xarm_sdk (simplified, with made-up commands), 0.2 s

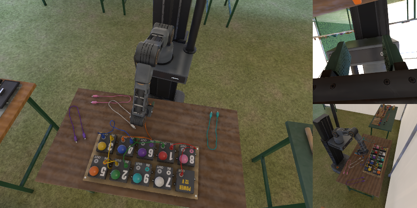R 369 1 96, -87 1 -50, -1 -100 0, 56. Base. Camera 952 184 1058, -52 -11 -84, -27 96 3
arm.set_servo_cartesian([368.8, 0.9, 95.7, 179.6, 60.3, -1.0])
arm.set_gripper_position(505)
base.move(0.0, 0.0, 0.0)

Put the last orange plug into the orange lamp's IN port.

arm.set_servo_cartesian([360.4, 2.1, 79.1, 179.6, 60.3, -1.7])
arm.set_gripper_position(243)
